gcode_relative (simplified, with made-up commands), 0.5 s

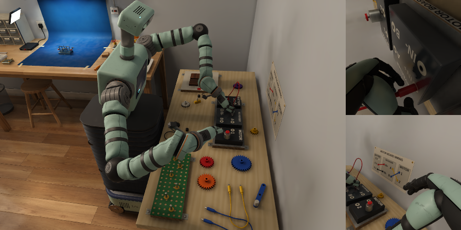R 471 -368 256, -2 62 -78, 88 39 28, 81, tips 13 -10 103, 18 89 104, 3 90 105. L 592 45 63, 74 28 -61, -32 95 5, 14, tips 13 -20 91, 14 -57 92, 5 -37 55. Base. Camera 494 -1025 907, -17 75 -64, 98 17 -6

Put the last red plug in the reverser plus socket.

T2 G91 G1 X-1.9 Y-1.0 Z2.0
T2 M100 (thumb) 1.0 -2.9 -0.5
T2 M100 (index) -0.1 1.2 -0.2
T2 M100 (middle) 0.0 -0.2 3.8
